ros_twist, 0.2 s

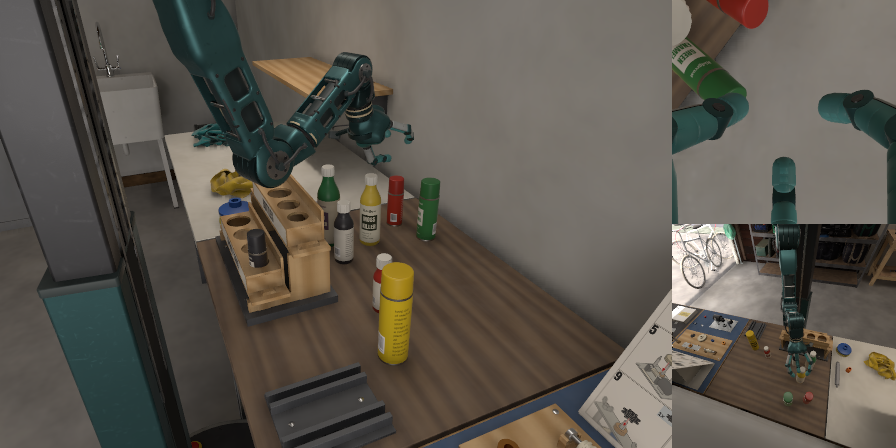R 518 240 269, 72 41 -56, 51 25 83, 55, tips 0 -36 152, 31 18 152, -31 18 152. Base. Camera 98 -741 619, 24 85 -47, 96 -28 -1

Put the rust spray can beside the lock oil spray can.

twist: {linear: {x: 0.000, y: 0.000, z: 0.000}, angular: {x: 0.00, y: 0.00, z: 0.00}}
gripper: {position: 0.055}
thumb: {thumb_x: 0.000, thumb_y: 0.000, thumb_z: 0.000}
index: {index_x: 0.000, index_y: 0.000, index_z: 0.000}
middle: {middle_x: 0.000, middle_y: 0.000, middle_z: 0.000}
cmd_vel: {linear: {x: 0.153, y: 0.000}, angular: {z: 0.00}}
